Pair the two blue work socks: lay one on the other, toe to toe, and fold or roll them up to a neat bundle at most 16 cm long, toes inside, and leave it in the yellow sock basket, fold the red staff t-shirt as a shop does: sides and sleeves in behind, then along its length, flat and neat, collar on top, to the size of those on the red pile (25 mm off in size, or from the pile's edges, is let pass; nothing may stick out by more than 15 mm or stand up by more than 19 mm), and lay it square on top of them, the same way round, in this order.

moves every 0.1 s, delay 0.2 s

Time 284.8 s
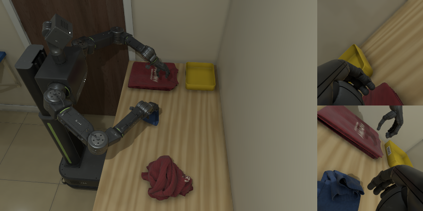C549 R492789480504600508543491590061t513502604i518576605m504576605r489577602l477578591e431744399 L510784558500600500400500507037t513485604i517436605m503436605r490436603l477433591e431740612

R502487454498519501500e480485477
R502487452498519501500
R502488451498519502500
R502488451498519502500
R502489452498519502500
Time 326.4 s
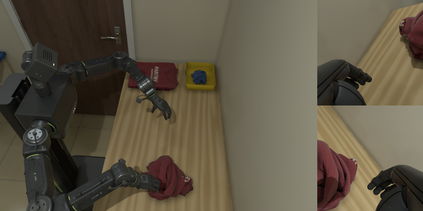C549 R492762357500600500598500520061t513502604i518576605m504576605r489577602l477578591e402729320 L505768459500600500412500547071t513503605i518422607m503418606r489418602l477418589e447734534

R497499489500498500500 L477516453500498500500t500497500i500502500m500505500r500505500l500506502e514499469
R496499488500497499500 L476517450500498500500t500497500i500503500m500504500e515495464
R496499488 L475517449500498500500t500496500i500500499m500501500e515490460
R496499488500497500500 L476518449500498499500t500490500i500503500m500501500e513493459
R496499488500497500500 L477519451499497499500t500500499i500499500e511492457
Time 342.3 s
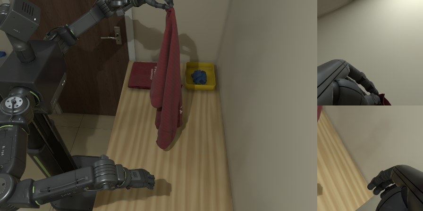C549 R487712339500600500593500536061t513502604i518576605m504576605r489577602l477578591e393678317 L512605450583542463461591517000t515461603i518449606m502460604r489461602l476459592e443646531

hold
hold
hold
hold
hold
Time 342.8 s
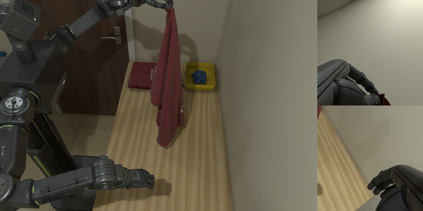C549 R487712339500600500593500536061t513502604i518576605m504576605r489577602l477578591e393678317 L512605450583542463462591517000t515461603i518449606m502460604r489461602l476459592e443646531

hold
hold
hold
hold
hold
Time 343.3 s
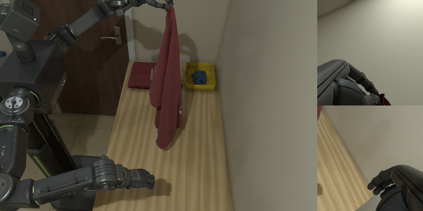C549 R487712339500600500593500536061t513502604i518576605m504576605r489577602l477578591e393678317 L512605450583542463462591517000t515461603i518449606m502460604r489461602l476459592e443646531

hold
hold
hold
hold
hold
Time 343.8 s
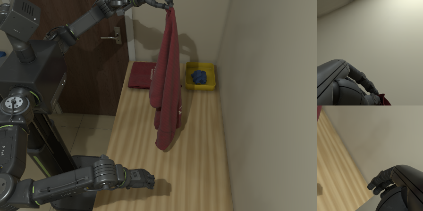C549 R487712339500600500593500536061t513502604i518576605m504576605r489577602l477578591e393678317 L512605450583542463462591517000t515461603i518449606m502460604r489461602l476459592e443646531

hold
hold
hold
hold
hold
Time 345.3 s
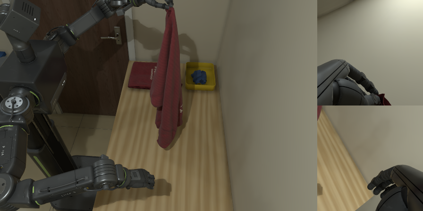C549 R487712339500600500593500536061t513502604i518576605m504576605r489577602l477578591e393678317 L512605450583542463462591517000t515461603i518449606m502460604r489461602l476459592e443646531

hold
hold
hold
hold
hold
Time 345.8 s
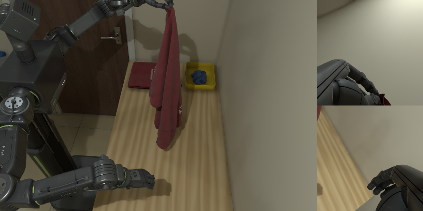C549 R487712339500600500593500536061t513502604i518576605m504576605r489577602l477578591e393678317 L512605450583542463462591517000t515461603i518449606m502460604r489461602l476459592e443646531

hold
R495506509500500497500t500504500i500496500m500496500r500496500l500497501
R493514516501499495500t500507500i500497500m500499500l500496501
R490521523502499493500t501516500i499492500m500496500
R489526527503498492500t500503500i500498500m500499500
R488530531504498490500t500497500m500498500
R486533534505498489500i500502500
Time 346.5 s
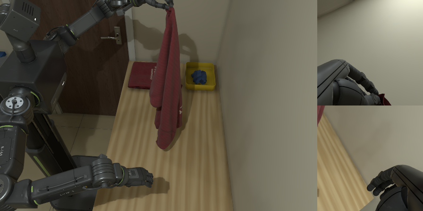C549 R486717344506600502593494536047t513512604i517570605m504573605r489573602l477574592e389679316 L512605450583542463462591517000t515461603i518449606m502460604r489461602l476459592e443646531

R485535537505498489500
R485538538505498488500
R484539540505497488500
R484541541506497487500
R483541543506497487500
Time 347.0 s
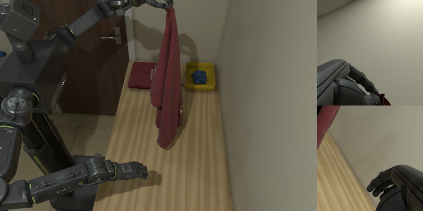C549 R481732358521597508590477538053t513507604i517572605m504572605r489573602l477574592e384681315 L512605450583542463462591517000t515461603i518449606m502460604r489461602l476459592e443646531

R483541543506496487500
R482540544506496488500
R483540542506496488500
R484539540506497488500
R485537537506498488500
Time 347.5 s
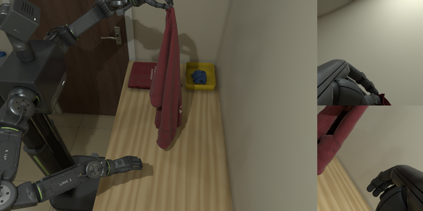C549 R475749376538591517582459539053t513507604i517572605m504572605r489573602l477574592e384693317 L512605450583542463461591517000t515461603i518449606m502460604r489461602l476459592e443646531

R486534533506498489500
R487532530505499490500
R488529526504499491500
R490524522503499493500
R493516515e485529521
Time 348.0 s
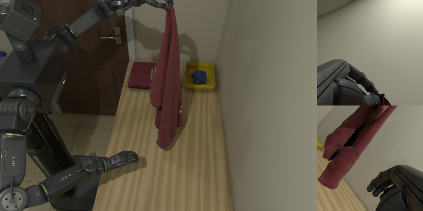C549 R470764391551582526573443537053t513507604i517572605m504572605r489573602l477574592e376717326 L512605450583542463461591517000t515461603i518449606m502460604r489461602l476459592e443646531

Re494513510
R498503503500500499500
hold
hold
hold
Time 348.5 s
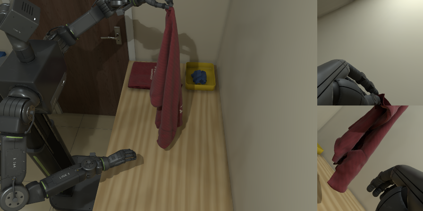C549 R468769396555579529570438537053t513507604i517572605m504572605r489573602l477574592e372725332 L512605450583542463461591517000t515461603i518449606m502460604r489461602l476459592e443646531

hold
hold
R501494499499500501500 L499502502500495500500
R503488496498500503500 L499505502500490500500
R506483493497500505500 L500508502501485501500
R507480490497500506500 L500510502501482501500
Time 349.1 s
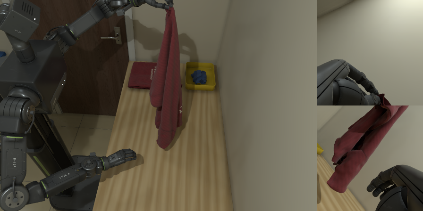C549 R469768395554579528570439537053t513507604i517572605m504572605r489573602l477574592e374722330 L512605451584542466461591515000t515461603i518449606m502460604r489461602l476459592e443646531

R508478489496500507500 L500512502501480502500
R508476488496500508500 L500513503500478502500
R508475489496500508500 L500513504500478502500
R508475489496500508500 L501515505500479502500e504492481
R508477491496500508500 L502516506501482502500e496482486
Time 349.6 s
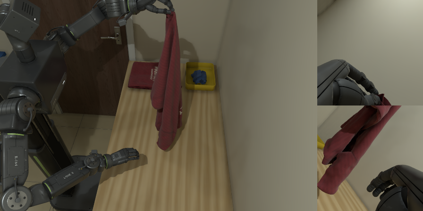C549 R472759391546586523576449540053t513507604i517572605m504572605r489573602l477574592e385707322 L514611452589545492455589504000t515461603i518449606m502460604r489461602l476459592e445644524

R507478492496500507500 L502518507501485502500e485468491
R506480494497500506500 L504518510500488502500e480465496
R505480496497500506500 L505520514499490503500e482471498
R506481497497500505500 L508523518499492504500e488483501
R507482497497500505500 L511527520499493504500e493492503
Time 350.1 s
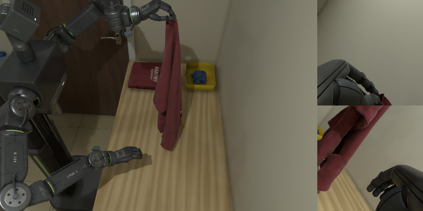C549 R476750387537591519581459542053t513507604i517572605m504572605r489573602l477574592e390695319 L516619456588547511453588495000t515461603i518449606m502460604r489461602l476459592e440633521

R507483497497500505500 L514530523499494505500e494495504
R506483497497500505500 L516533525499494505500e495496505
R505483498498501505500 L518535528499495505500e498502507
R505483498498501505500 L519536530499495505500e503509509
R505484498498501505500 L521538532499495505500e506516511
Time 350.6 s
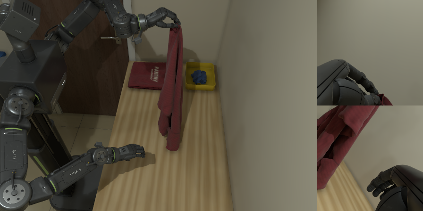C549 R479743385530594515584467544053t513507604i517572605m504572605r489573602l477574592e394690318 L522632465583553518448585489000t515461603i518449606m502460604r489461602l476459592e438631523

R505484498497500505500 L522540534499495506500e508519512
R505484499497500504500 L524541535499496506500e508521512
R505484499498500504500 L524541535499496505500e508521512
R505485499498501504500 L524541535498496505500e507521510
R504485498498501504500 L523540534498496505500
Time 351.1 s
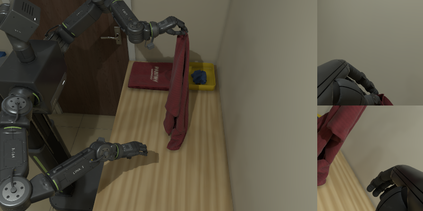C549 R481737384523597511586474544053t513507604i517572605m504572605r489573602l477574592e396686319 L532650479577559522443580484000t515461603i518449606m502460604r489461602l476459592e440638528

R504486498498501504500 L523540534498497505500
R504486498498501503500e507492501 L523539534499497505500
R504488499498501503500 L523538533499497505500
R504488500498500503500 L522536532498497505500
R504489501498500504500 L521535531498497504500
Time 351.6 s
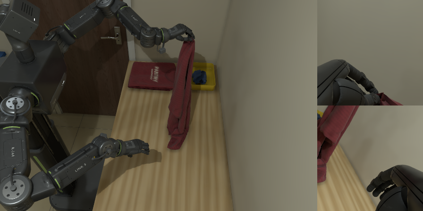C549 R483731382518598508588481543053t513507604i517572605m504572605r489573602l477574592e399684319 L543668493571566525437575479000t516459603i518448606m503462603r489461602l476459592e443647532

R505489502 L520532528498498504500e506515500
R503490500499501503500 L516526523499498503500i499527487e505511498
R501491498499501502500 L511520518499498502500
R499494498 L504512511
L501505505
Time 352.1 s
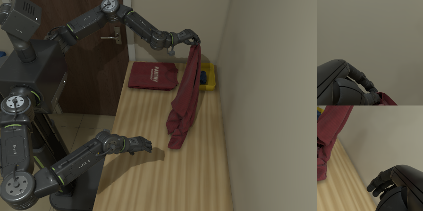C549 R485727382513599506589485543053t513507604i517572605m504572605r489573602l477574592e401682320 L551681504566570525434571475000t516458602i517448606m503463603r489461602l476459592e445653533

hold
hold
hold
hold
hold
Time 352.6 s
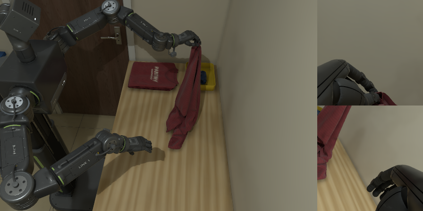C549 R485727382513599506589486543053t513507604i517572605m504572605r489573602l477574592e402682320 L551682505566570526434571475000t516458602i517448606m503463602r489461602l476459592e445655533

L498499501
R498503500e502505501 L498503501e501505498
R499510500e502511501 L498510501e501511498
R499518501e502519501 L499517501e501519498
R499524501e502524501 L499524500e502525498
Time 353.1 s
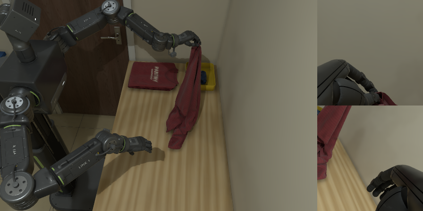C549 R485729382513599506589485543053t513507604i517572605m504572605r489573602l477574592e402683320 L551684505566570526434571475000t516458602i517448606m503463602r489461602l476459592e445656533

R499530501e502527501 L499530500e502529498
R499531500e502528501 L498531500e502530498
R498529500e502529501 L498529501e501529498
R498528501e502529501 L498527501e501529499
R498525501e502527501 L498525501e501527498
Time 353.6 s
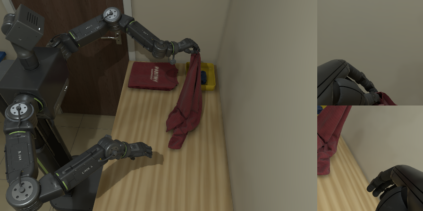C549 R485740382513599506589486543053t513507604i517572605m504572605r489573602l477574592e402694320 L551695505566570526434571475000t516458602i517448606m503463602r489461602l476459592e446667533

R499527501e502528501 L498527500e501528498
R499527500e502528501 L499527500e501529498
R499527500e502529501 L499527500500500501500e501529498
R499527500e502529501 L499527501e501529499
R499526501e502527501 L498525501e501528499
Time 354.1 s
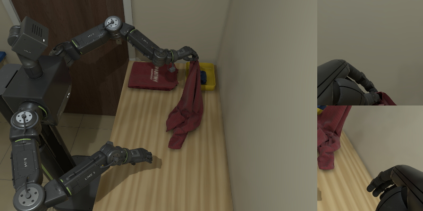C549 R485752382513599506589486543053t513507604i517572605m504572605r489573602l477574592e402706320 L551707505566570526434571475000t516458602i517448606m503463602r489461602l476459592e446679532

R498526501e502527501 L498525501e501527499
R498524501e502526501 L498524500e501526498
R499524500e502526501 L499525500e501527498
R499524500e502526501 L499524500e501526498
R499521500e502524501 L499520501e501524498
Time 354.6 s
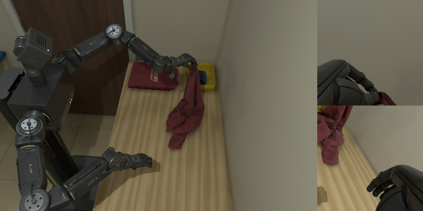C549 R485763382513599506589485543053t513507604i517572605m504572605r489573602l477574592e402717320 L551718505566571526434571475000t516458602i517448606m503463602r489461602l476459592e446690532

R499515501e502520501 L498514501e500519498
L498507501
hold
hold
hold
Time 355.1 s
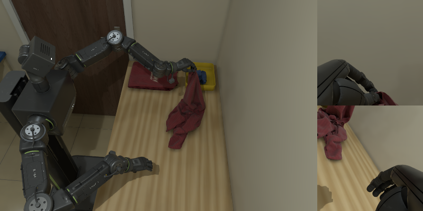C549 R485769382513599506589486543053t513507604i517572605m504572605r489573602l477574592e402724320 L551724505566571526434571475000t516458602i517448606m503463602r489461602l476459592e445697532

hold
hold
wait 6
L500509504500501501500
L501520508499501502500
L502532513498502503500
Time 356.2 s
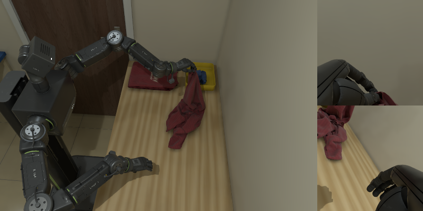C549 R485769382513599506589485543053t513507604i517572605m504572605r489573602l477574592e402724320 L551725505566571525434570475000t516458602i517448606m503463602r489461602l476459592e445697533

L502538516498502504500
L502544519498503505500e501517506
L503546520498503505500
L503548521498504506500
L502550520498504506500
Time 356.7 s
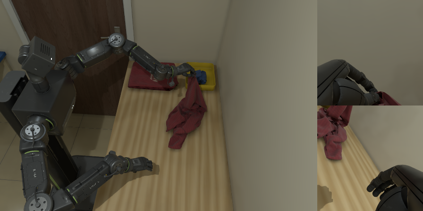C549 R485769382513599506589485543053t513507604i517572605m504572605r489573602l477574592e402724320 L553743512561576521428565476000t516458602i517448606m503463602r489461602l476459592e446704535

L502548520498504506500
L501547519498503507500e502520500
L501544518498504507500e502516498
L500543518498504508500
L500542518498505508500
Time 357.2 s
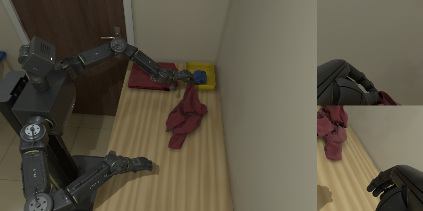C549 R485769382513599506589485543053t513507604i517572605m504572605r489573602l477574592e402724320 L554762520555582516421558478000t516458602i517448606m503463602r489461602l476459592e446713537

L499542517497505509500
L499541517497505510500e503523495
L499541517498505510500
L499539516498505510500
L499536515499505509500
